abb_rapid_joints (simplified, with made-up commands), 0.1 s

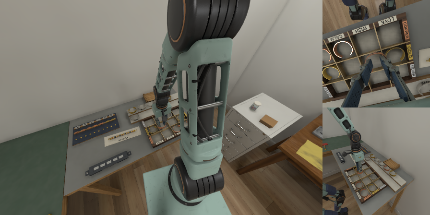R joints 2 20 3 133 -3 27 -5, 375 7 72, 0 -1 -100, -16 99 -1, 34. Torso joints 399. Camera -5 114 683, 64 -17 -75, -26 -96 0
MoveAbsJ [1.6,20.2,3.4,133.2,-3.5,26.5,-4.6], v10, fine, tool0;
g_MoveTo 33.9;
Set_torso [399.0];

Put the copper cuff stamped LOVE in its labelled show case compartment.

MoveAbsJ [-2.9,17.6,4.0,139.3,-3.6,23.5,-0.1], v300, fine, tool0;
g_MoveTo 33.7;
